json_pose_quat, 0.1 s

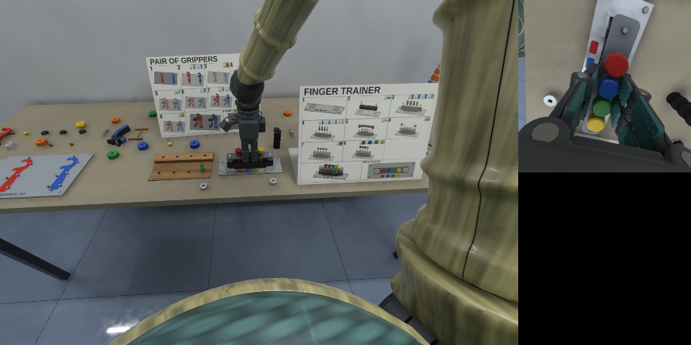R 636 -147 65, 1 0 -100, 97 -24 1, 27. Base. Head -17 46. Camera 128 -24 513, 66 -20 -72, -29 -96 0
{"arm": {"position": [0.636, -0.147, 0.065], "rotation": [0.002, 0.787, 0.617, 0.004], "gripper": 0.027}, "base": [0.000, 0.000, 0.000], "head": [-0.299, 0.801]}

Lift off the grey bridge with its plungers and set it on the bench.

{"arm": {"position": [0.636, -0.148, 0.083], "rotation": [0.002, 0.787, 0.616, 0.005], "gripper": 0.023}}
